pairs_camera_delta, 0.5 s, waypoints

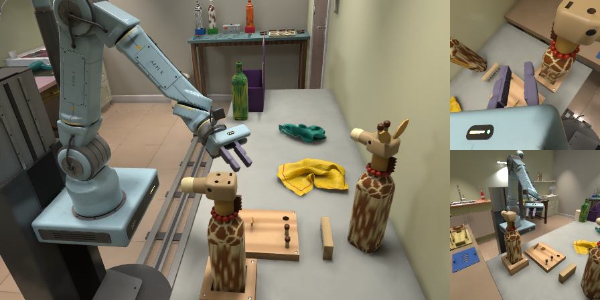R 26 33 714, 55 72 -43, -80 30 -52, 22. Camera 666, -6 -87 -49

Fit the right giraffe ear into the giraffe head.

position x=+23 y=+86 z=+150 rotation rx=+11.4 ry=+27.4 rz=+18.0
